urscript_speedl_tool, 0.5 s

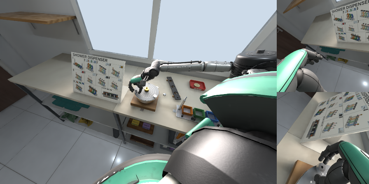R -10 445 432, 2 100 0, -89 1 46, 32, tips 15 23 124, 23 70 125, 6 70 125, -9 40 65, -21 39 59. L -361 163 127, 0 100 0, 53 0 -85, 96, tips 15 12 123, 21 -106 124, 4 -106 125, -13 -107 122, -28 -104 102. Base. Head -32 45. Camera 555, 1 72 69, 100 -2 0

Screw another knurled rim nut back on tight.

speedl(in_tool([-0.006, -0.002, 0.000, 0.00, -0.02, -1.55]), a=5) # right
rq_move(170) # right
set_thumb([0.000, 0.000, 0.000]) # right
set_index([0.000, 0.000, 0.000]) # right
set_middle([0.000, 0.000, 0.000]) # right
set_ring([0.000, 0.000, 0.000]) # right
set_little([0.000, 0.000, 0.000]) # right
speedl(in_tool([0.000, 0.000, 0.000, 0.00, 0.00, 0.00]), a=5) # left
rq_move(0) # left
set_thumb([0.000, 0.000, 0.000]) # left
set_index([0.000, 0.000, 0.000]) # left
set_middle([0.000, 0.000, 0.000]) # left
set_ring([0.000, 0.000, 0.000]) # left
set_little([0.000, 0.000, 0.000]) # left
set_base([0.000, 0.000, 0.000])
set_head([0.00, 0.00])
